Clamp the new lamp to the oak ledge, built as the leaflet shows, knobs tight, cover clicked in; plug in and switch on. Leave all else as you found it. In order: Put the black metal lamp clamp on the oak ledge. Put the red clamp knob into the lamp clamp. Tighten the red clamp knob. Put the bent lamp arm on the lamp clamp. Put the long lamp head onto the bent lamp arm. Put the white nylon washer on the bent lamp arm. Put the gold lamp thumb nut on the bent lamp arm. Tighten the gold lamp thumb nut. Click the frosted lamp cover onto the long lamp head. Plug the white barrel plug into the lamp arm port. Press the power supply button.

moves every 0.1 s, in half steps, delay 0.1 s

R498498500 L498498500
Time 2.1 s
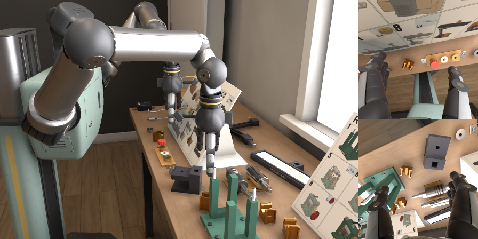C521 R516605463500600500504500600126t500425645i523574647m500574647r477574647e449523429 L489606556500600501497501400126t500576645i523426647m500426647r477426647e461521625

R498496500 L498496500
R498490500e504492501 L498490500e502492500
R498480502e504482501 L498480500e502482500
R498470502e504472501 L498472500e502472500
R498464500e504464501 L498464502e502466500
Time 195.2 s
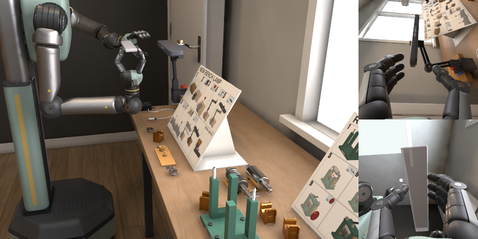C521 R446555605500400500598500522040t500470645i523527647m500528647r477528647e361613598 L453558674575500434500600500061t500540645i523462646m500462646r477462646e377557793

B500514500
B500509500
hold
hold
hold
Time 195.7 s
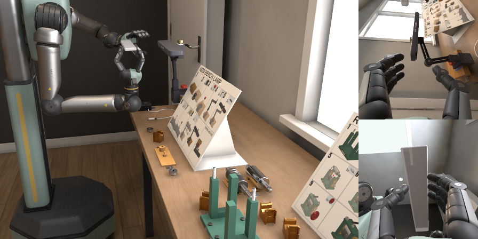C521 R445555610500400500598500522040t500470645i523527647m500528647r477528647e360613605 L452558679575500434500600500061t500540645i523462646m500462646r477462646e375557800

R526512502 L512498500
R551524509 L523496505
R563528511 L529494508
R563528509 L529494506
R557526508502500500500 L528494504
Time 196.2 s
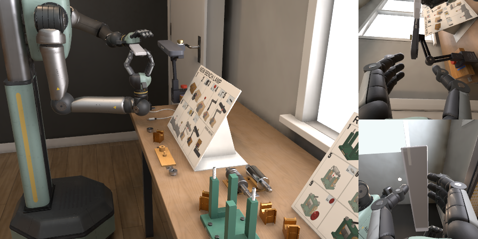C521 R456561611500400500598500522040t500470645i523527647m500528647r477528647e369613611 L457558680575500434500600500061t500540645i523462646m500462646r477462646e377555800

R555522508 L526496504
R550516507 L525494506
R541510508 L527494506
R535506509 L528494504
R529502506 L524496503
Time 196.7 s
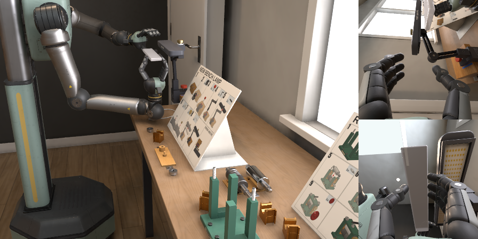C521 R471566614500400499598500522040t500470645i523527647m500528647r477528647e384611619 L466557681575500433500600500061t500540645i523462646m500462646r477462646e379554799

R516500502 L516496502e510490497
hold
R498498500500500502500
hold
hold
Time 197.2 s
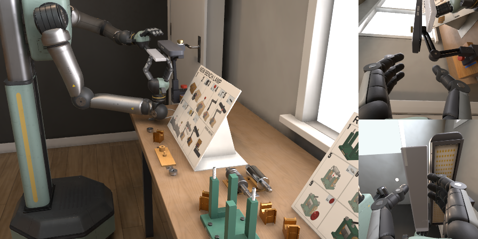C521 R474567615501400499598501522040t500470645i523527647m500528647r477528647e388610620 L468556681575500433500600500061t500540645i523462646m500462646r477462646e381552799

hold
L498500500
L498500502
R496500499 L498500502
L498500500
hold
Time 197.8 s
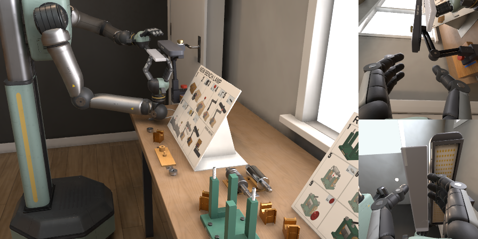C521 R474567615501400500598501522040t500470645i523527647m500528647r477528647e388610620 L469556682575500433500600500061t500540645i523462646m500462646r477462646e381552799

R498498498
hold
R510498501502500500500t500519495i500488496m500490497r500490497
R530498504501500504500
R545498508503500506500
R549498509503502506500t500521494
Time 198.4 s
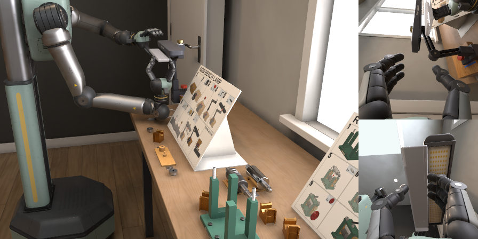C521 R478567615503400499598503522040t500470645i523527646m500527646r477527646e391609621 L468557682575500433500600500061t500540645i523462646m500462646r477462646e381552799

R541498508503500506500i500488497m500490498r500490498
R532498504501500506500t500522493i500487496
R522498503501500506500m500489497
R516496502501500506500
R510496503501500504500
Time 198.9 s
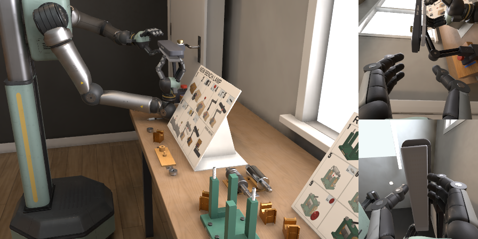C521 R488567617508400497597508521040t500470645i523527646m500527646r477527646e399606622 L469557682575500433500600500061t500540645i523462646m500462646r477462646e381552799

R502492502502500502500
R498490500
R496490497
R496492497
R494496497
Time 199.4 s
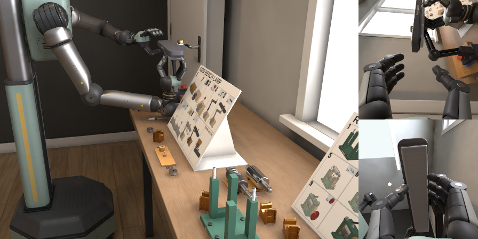C521 R489565617510401496597509521040t500470645i523527646m500527646r477527646e399606622 L469557682575500433500600500061t500540645i523462646m500462646r477462646e381552799

R494498499502498500500
R494498499502498498500
R496496499503498494500
R498496500503500492500
R498496500503502490500
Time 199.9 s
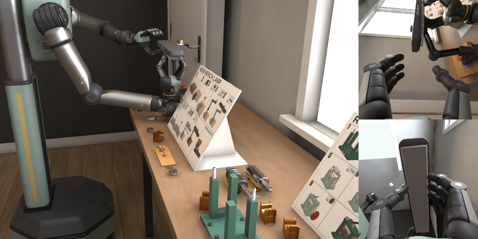C521 R489565617508400495597506523040t500470645i523527646m500527646r477527646e399606622 L469557682575500433500600500061t500540645i523462646m500462646r477462646e381552799

R500496500504500488500
R498496502501500490500
R497496504
R497496504
R495496503
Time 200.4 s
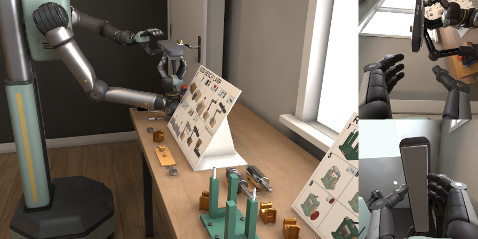C521 R489565618501400494598499522040t500470645i523527646m500527646r477527646e404603627 L469557682575500433500600500061t500540645i523462646m500462646r477462646e381552799

R495496503
hold
hold
hold
L507498465500494500500t500498500i500501500m500501500r500501500
L518496430500486500500t500495500i500502500m500502500r500502500
